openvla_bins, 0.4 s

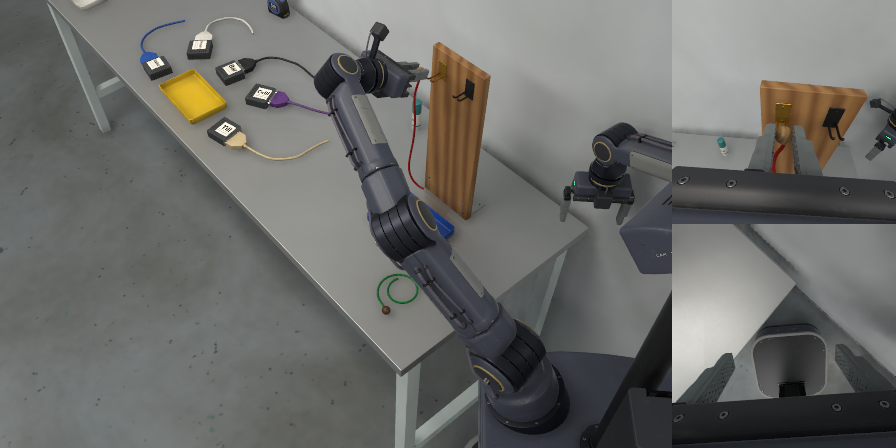R 564 -16 1582, 6 64 77, 99 6 -12, 110. L 166 -310 1452, 73 -19 65, 62 59 -52, 18. Camera 2167, -5 -63 -77

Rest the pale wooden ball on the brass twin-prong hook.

128 128 128 128 128 128 255 148 120 141 128 129 128 24
